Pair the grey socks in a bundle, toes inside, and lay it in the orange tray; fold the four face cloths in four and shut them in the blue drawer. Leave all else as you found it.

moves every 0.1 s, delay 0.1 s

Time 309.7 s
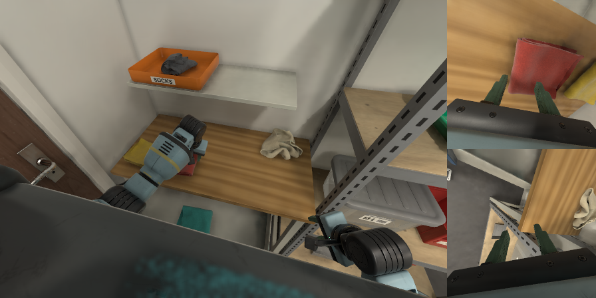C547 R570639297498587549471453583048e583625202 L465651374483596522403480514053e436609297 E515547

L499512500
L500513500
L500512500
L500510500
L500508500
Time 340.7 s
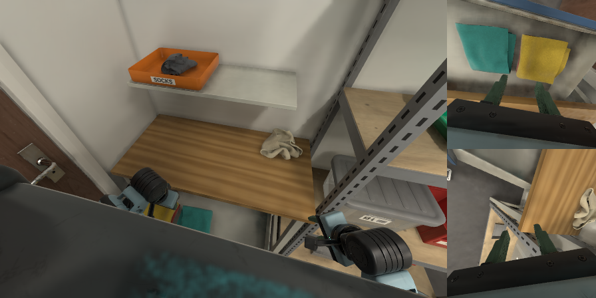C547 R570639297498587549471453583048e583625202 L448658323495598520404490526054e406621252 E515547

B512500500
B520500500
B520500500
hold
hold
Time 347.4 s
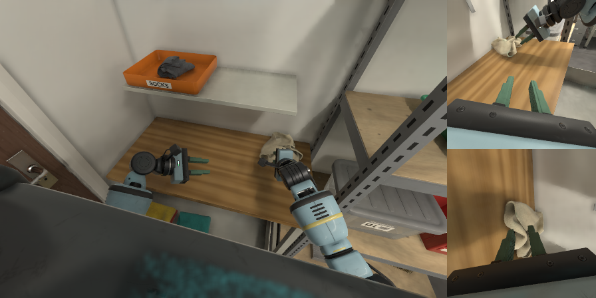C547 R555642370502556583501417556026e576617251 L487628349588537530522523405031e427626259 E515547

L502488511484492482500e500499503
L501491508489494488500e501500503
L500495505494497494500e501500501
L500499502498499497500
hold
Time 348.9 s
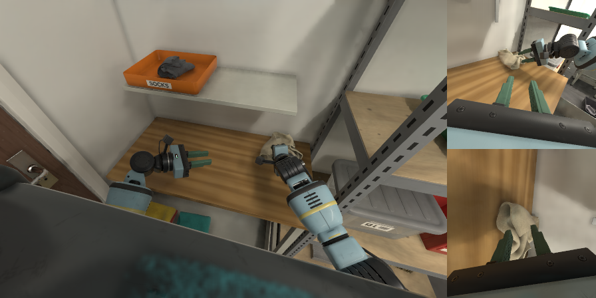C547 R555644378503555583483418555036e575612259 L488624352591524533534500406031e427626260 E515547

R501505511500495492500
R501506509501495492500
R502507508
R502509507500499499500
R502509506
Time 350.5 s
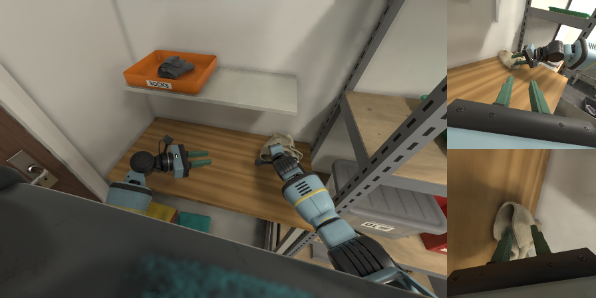C547 R556652387503554584471420553036e571606267 L488624352591524533534500406031e427626260 E515547

R500504506
R500504506
R500503505
R500502504
R501502502
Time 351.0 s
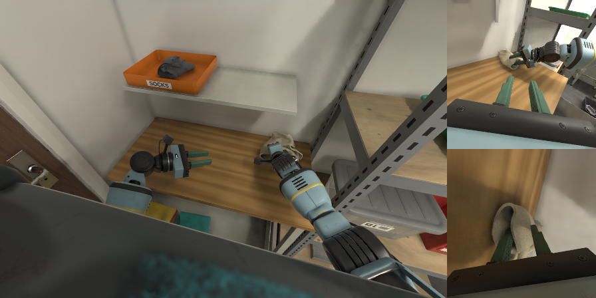C547 R556653390503554584471420553036e569603271 L488624353591524533534500406031e427626260 E515547

R501502501
hold
hold
R500502500499500500497
L500500500
R500501501500500500497
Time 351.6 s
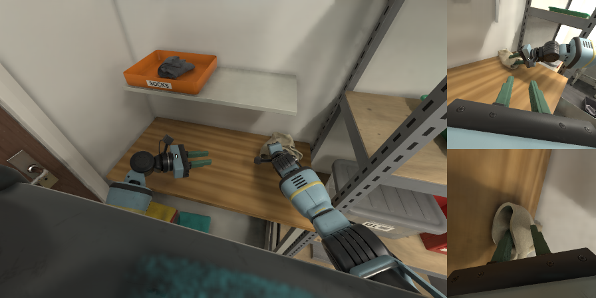C547 R556654390503555584471420553032e568602271 L488624352591524533534500406031e427626260 E515547

hold
R500500500500500500497
hold
R500500500500500499497
hold
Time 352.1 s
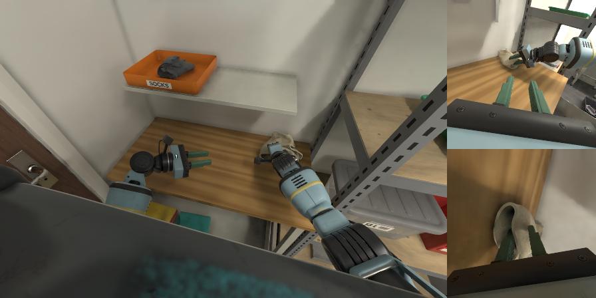C547 R556654390503555584471421553023e568602271 L488624352591524533534500406031e427626260 E515547

R500500500500500500497
hold
R500500500500500500497
hold
R500500500500500500497
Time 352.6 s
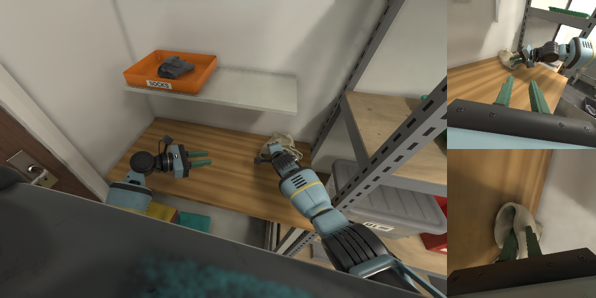C547 R556654390503555584470421553017e568602271 L488624352591524533534500406031e427626260 E515547

hold
R500500500500500500497
hold
R500500500500500500497
hold
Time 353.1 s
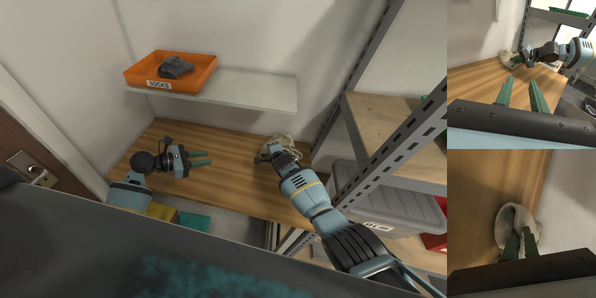C547 R556654390503555584470421553007e568602271 L488624352591524533534500406031e427626260 E515547

R500500500500500500497
hold
hold
hold
R500501501
R500501501500500500508
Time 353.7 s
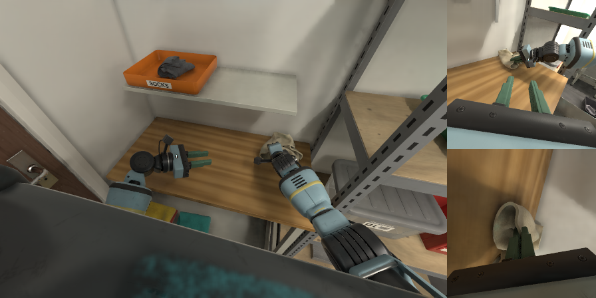C547 R556654390503555584470421553003e568602271 L488624352591524533534500406031e427626260 E515547

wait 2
R500500501
hold
R500500501
hold
R500500501
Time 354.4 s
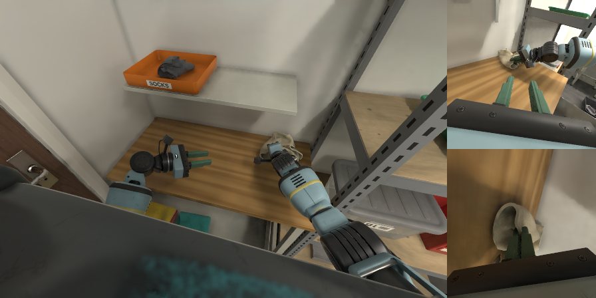C547 R556654391503555584470421553004e568602272 L488624352591524533534500406031e427626260 E515547

hold
hold
hold
R500501500500500500504
hold
R500500500
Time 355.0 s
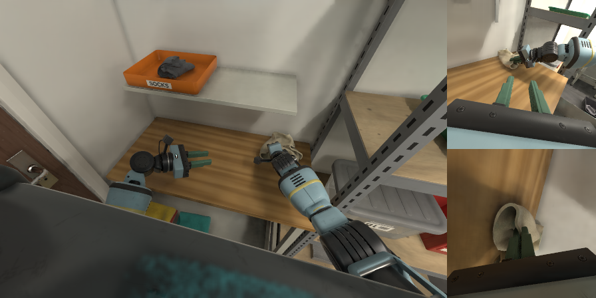C547 R556654391503555584470421553003e567601272 L488624352591524533534500406031e427626260 E515547

hold
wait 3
R500497498500501501500
R499492497500501502500
R498487495501502504500e510508492
R497483493501503505500
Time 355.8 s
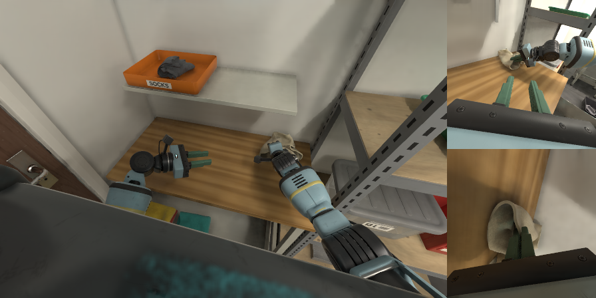C547 R556651389503555584474420553003e570604270 L488624352591524533534500406031e427626260 E515547

R497481491501503506500
R497478490501503506500
R496479489501503506500
R495480489501503505500
R495481489501503504500
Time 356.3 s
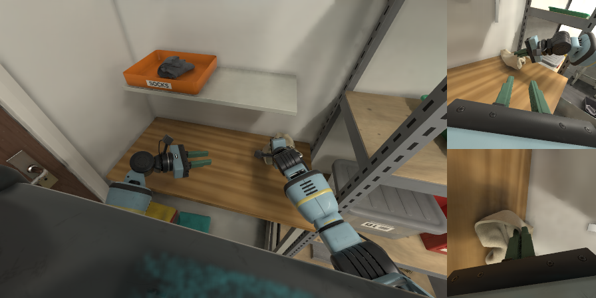C547 R554640384502554584486417553003e573609263 L488624352591524533534500406031e427626260 E515547

R493481488502503504500
R492482487502502504500
R491482486502502504500e502507490
R491483486502502504500
R490484486501502503500
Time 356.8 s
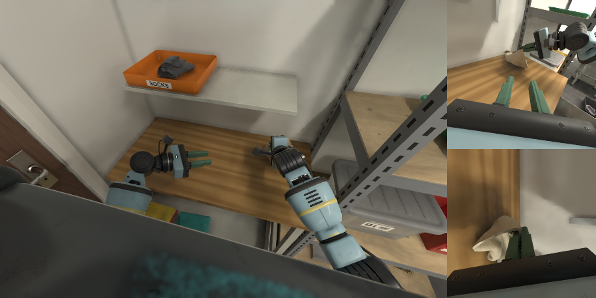C547 R549629376502551586494414551003e573614257 L488624352591524533534500406031e427626260 E515547

R490483486501502503500
R490482486502502504500
R490483485502502503500
R491482486502501502500
R491482486503500501500
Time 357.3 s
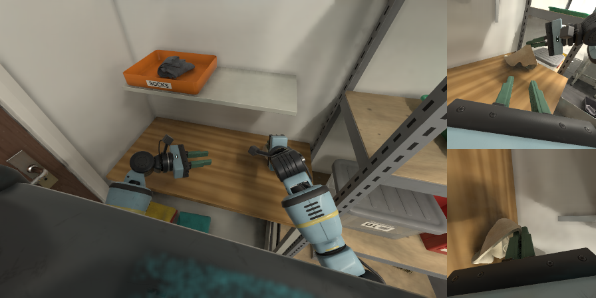C547 R544620368502548587500413548003e570617252 L488624352591524533534500406031e427626260 E515547

R491482485503500501500
R490483484502500500500e499504493
R490482485502500500500e500503495
R491482485503500500500
R491482485503499500500
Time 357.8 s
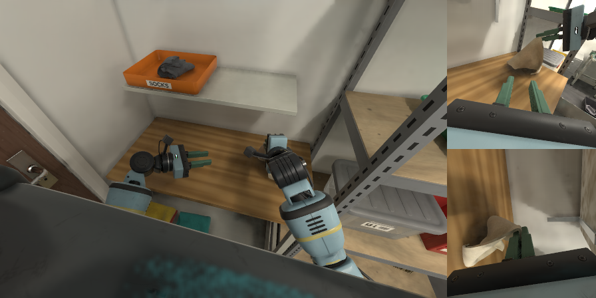C547 R539610359501544590500410544003e569619248 L488624352591524533534500406031e427626259 E515547

R492481486503499500500
R492481487
R493481489502500500500
R494480491503500500500e498500500
R494479492504500500500e500499501
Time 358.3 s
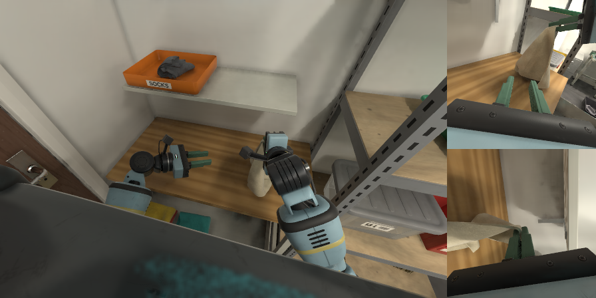C547 R535599352500540592500408540003e567620247 L488623352591524533534500406031e427626260 E515547

R495478493505500500500
R495478493505499500500
R495477494505499500500
R496476495505500500500
R496475495505500501500e498497507
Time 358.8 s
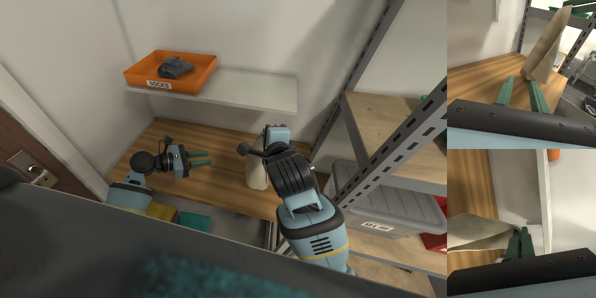C547 R533587349500532595499405532003e565620248 L488624352591524533534500406031e427626260 E515547

R496475495505499501500
R497475496504499500500
R498477497504500500500
R498481499504500500500
R499485499503500500500
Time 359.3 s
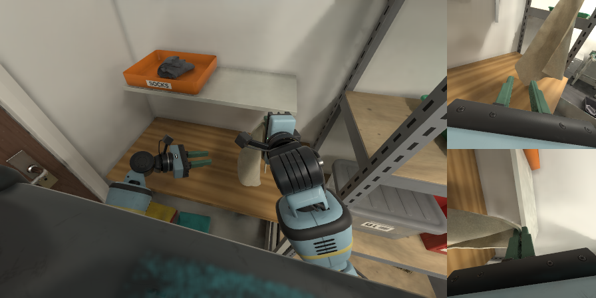C547 R531574347499524597500403524003e564617252 L488624352591524533534500406031e427626260 E515547

R499490499502500500500
R500496500
hold
hold
hold
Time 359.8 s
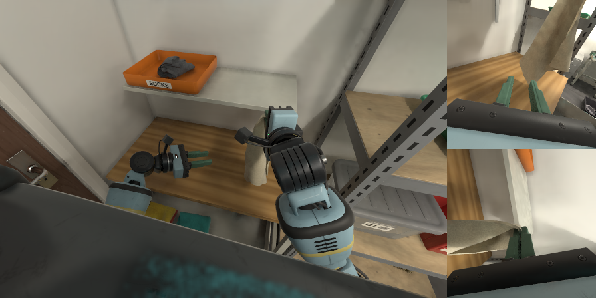C547 R531571347499523597500403523003e563617253 L488624352591524533534500406031e427626260 E515547

hold
hold
hold
hold
hold
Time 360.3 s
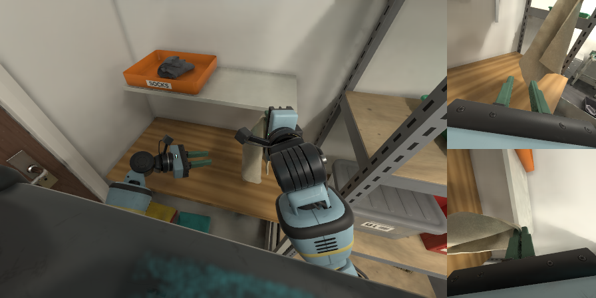C547 R531571347499523597500403523003e563617253 L488624352591524533534500406031e427626260 E515547

hold
hold
hold
hold
hold
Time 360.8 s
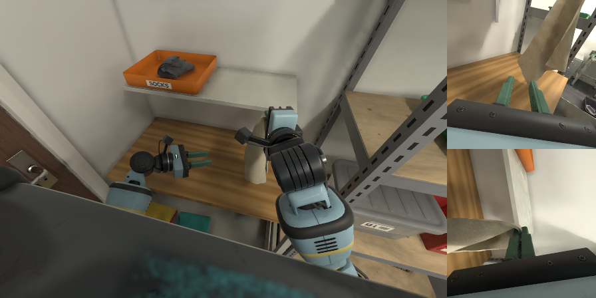C547 R531571347499523597500403523003e563617253 L488624352591524533534500406031e427626260 E515547

hold
hold
hold
hold
hold
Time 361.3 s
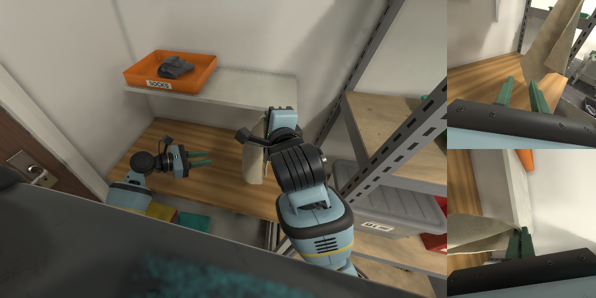C547 R531571347499523597500403523003e563617253 L488624352591524533534500406031e427626260 E515547

hold
hold
hold
hold
hold
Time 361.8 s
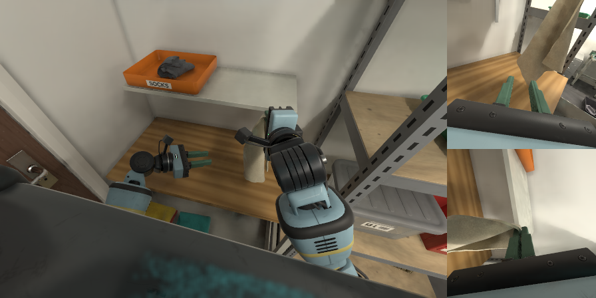C547 R531571347499523597500403523003e563617253 L488624352591524533534500406031e427626260 E515547

hold
hold
hold
hold
hold
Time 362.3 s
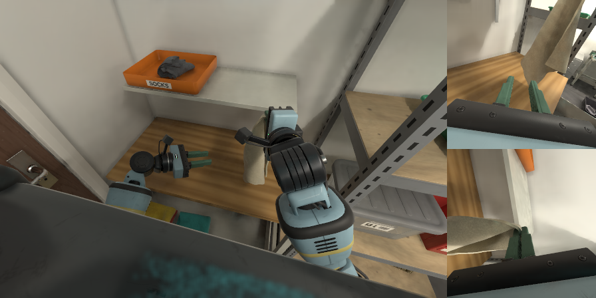C547 R531571347499523597500403523003e563617253 L488624352591524533534500406031e427626260 E515547

hold
hold
hold
hold
hold
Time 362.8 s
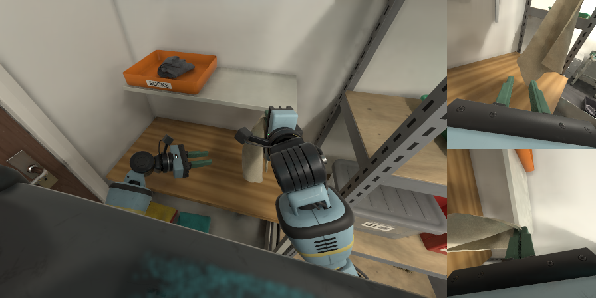C547 R531571347499523597500403523003e563617253 L488624352591524533534500406031e427626260 E515547

hold
hold
hold
hold
hold
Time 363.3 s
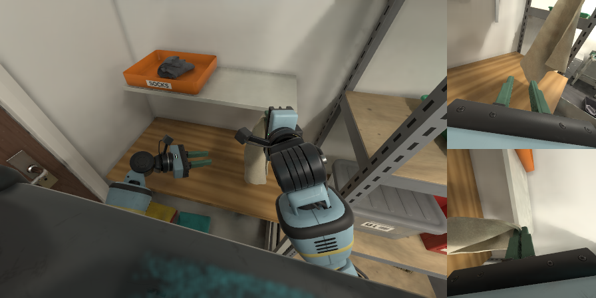C547 R531571347499523597500403523003e563617253 L488624352591524533534500406031e427626260 E515547

hold
hold
hold
hold
hold
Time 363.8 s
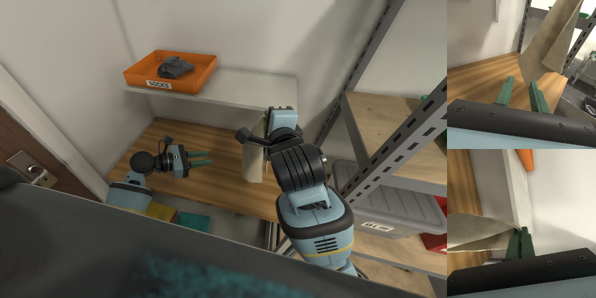C547 R531571347499523597500403523003e563617253 L488624352591524533534500406031e427626260 E515547

hold
hold
hold
hold
hold
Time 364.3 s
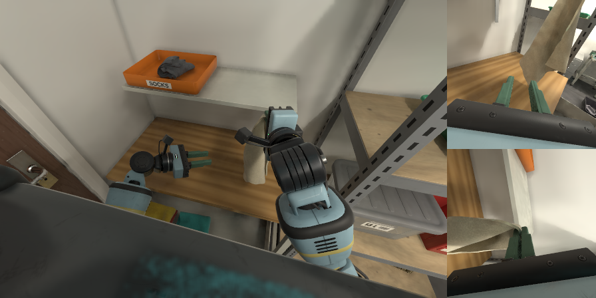C547 R531571347499523597500403523003e563617253 L488624352591524533534500406031e427626260 E515547

hold
hold
hold
hold
hold
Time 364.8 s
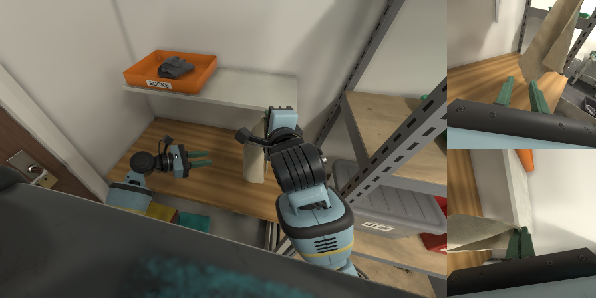C547 R531571347499523597500403523003e563617253 L488624352591524533534500406031e427626260 E515547

hold
hold
hold
hold
hold
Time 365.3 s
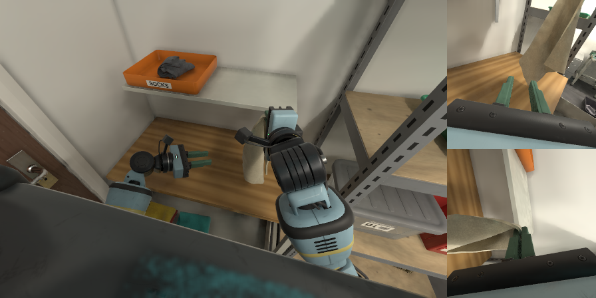C547 R531571347499523597500403523003e563617253 L488624352591524533534500406031e427626260 E515547

hold
hold
hold
hold
hold
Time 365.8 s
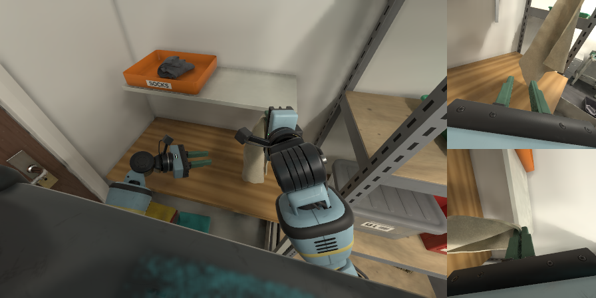C547 R531571347499523597500403523003e563617253 L488624352591524533534500406031e427626260 E515547

hold
hold
hold
hold
hold
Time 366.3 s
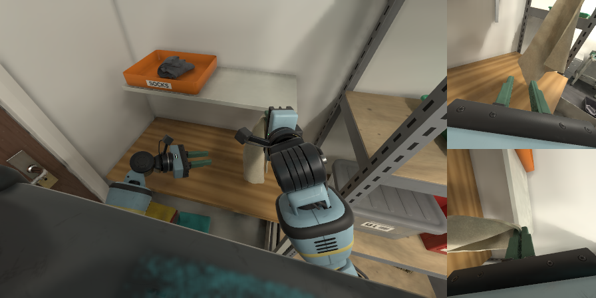C547 R531571347499523597500403523003e563617253 L488624352591524533534500406031e427626260 E515547

hold
hold
hold
hold
hold
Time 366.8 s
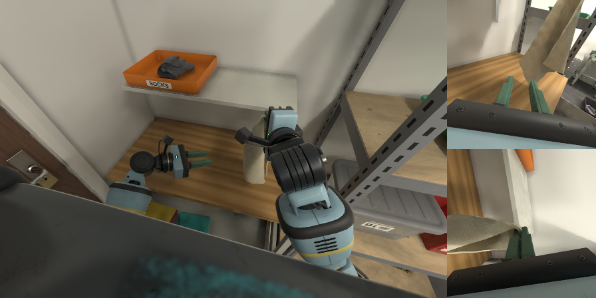C547 R531571347499523597500403523003e563617253 L488624352591524533534500406031e427626260 E515547

hold
hold
hold
hold
hold
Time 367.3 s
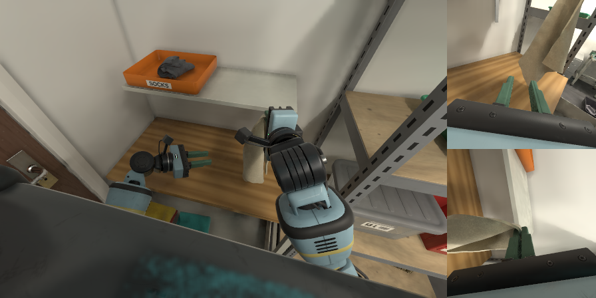C547 R531571347499523597500403523003e563617253 L488624352591524533534500406031e427626260 E515547

hold
hold
hold
hold
hold
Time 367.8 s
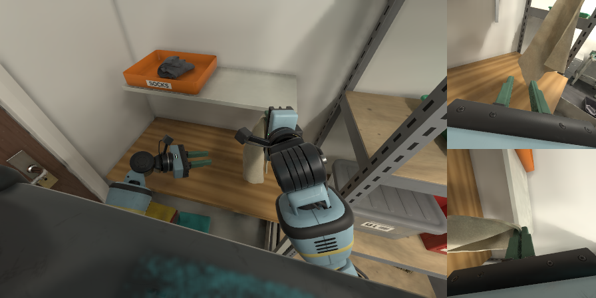C547 R531571347499523597500403523003e563617253 L488624352591524533534500406031e427626260 E515547

hold
hold
hold
hold
hold
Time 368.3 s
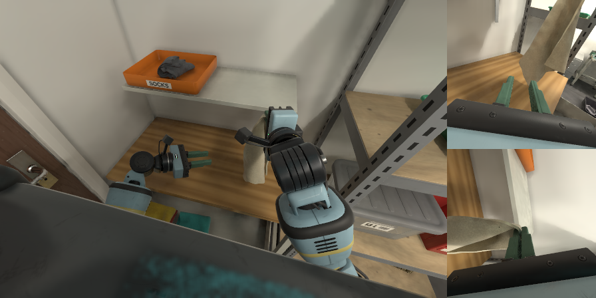C547 R531571347499523597500403523003e563617253 L488624352591524533534500406031e427626260 E515547

hold
hold
hold
hold
hold
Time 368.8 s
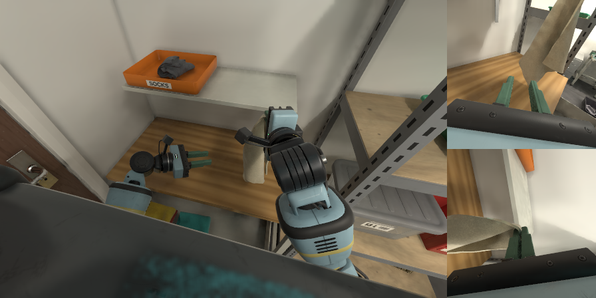C547 R531571347499523597500403523003e563617253 L488624352591524533534500406031e427626260 E515547

hold
hold
hold
hold
hold
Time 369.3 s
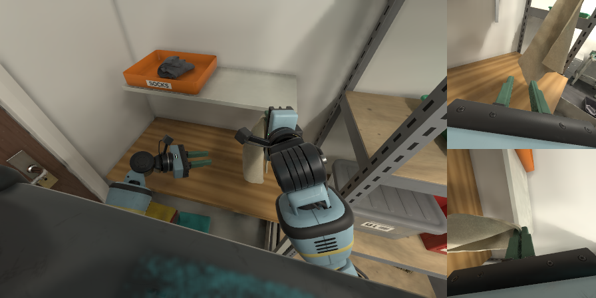C547 R531571347499523597500403523003e563617253 L488624352591524533534500406031e427626260 E515547

hold
hold
hold
hold
hold
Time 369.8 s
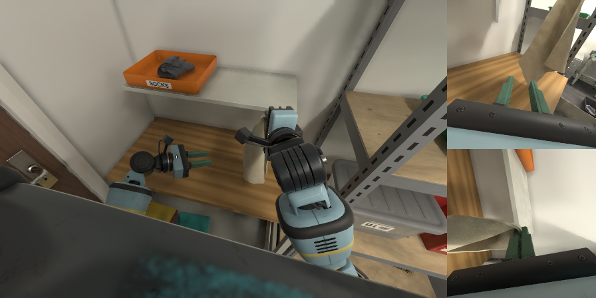C547 R531571347499523597500403523003e563617253 L488624352591524533534500406031e427626260 E515547

hold
hold
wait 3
L499500500
R499499500 L498500499
L496500497
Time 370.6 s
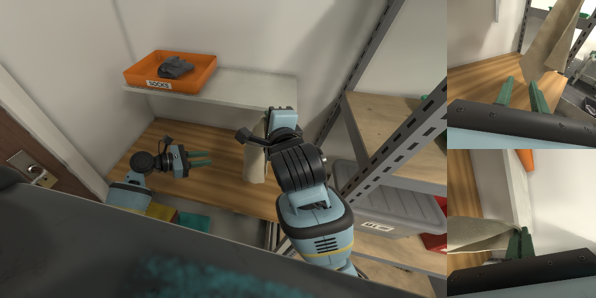C547 R531571347499523597500403523003e563617253 L487624352591524533534500406031e427626259 E515547

R499500500 L494499496500501500500
R498500500 L490499494
R497500501e501498502 L486498491500501499500
R495500501 L482498487500502499500
R494500501 L479498485501502499500
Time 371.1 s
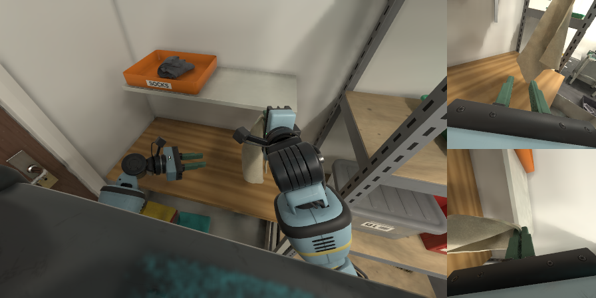C547 R529571347499523597500403523003e563616254 L481623348592523531532500405031e423626256 E515547

R493500501500499500500 L477498484501503499500
R492499501 L475497484500503498500
R490499501500498500500 L476496484500502498500
R489500501500497500500 L478497484500502499500
R487500502501496500500 L481498487500502499500
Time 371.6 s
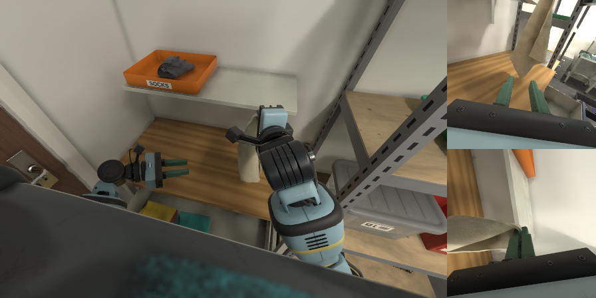C547 R524571348496523597499403523003e560616255 L468621339594521528528500404031e415624248 E515547

R486500502501495500500 L485499490501502499500
R484500503500493500500e503497505 L489499493
R483500503500492500500 L493499495500501499500
R483501503500490500500 L496499497
R482500503500489500500
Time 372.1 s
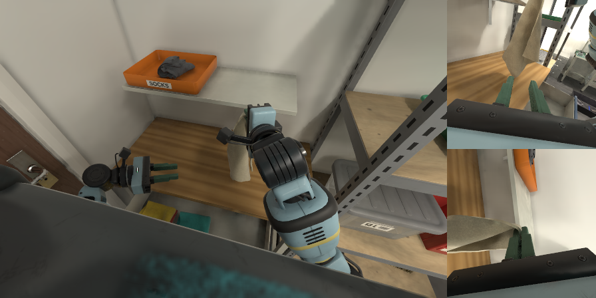C547 R515571349482523596496403522003e561615257 L462620335595519526526500403031e412624245 E515547

R482499503500487500500
R481500503500486500500 L500500500
R481501503500485500500
R481501503500484500500e518491511
R482501503500483500500
